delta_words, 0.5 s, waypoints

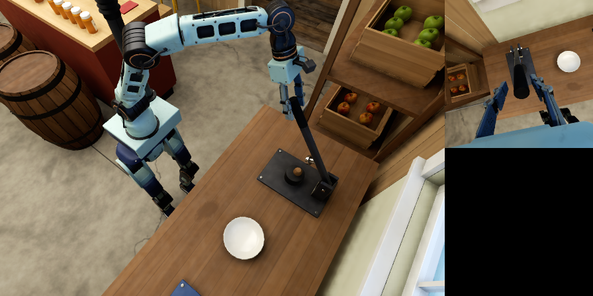R 209 620 512, 30 92 -23, -61 0 -79, 60. Camera 1047, -3 86 51, 100 3 0

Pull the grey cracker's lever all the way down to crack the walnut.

R right 1 up 3 near 4 tipaway 0 close 16
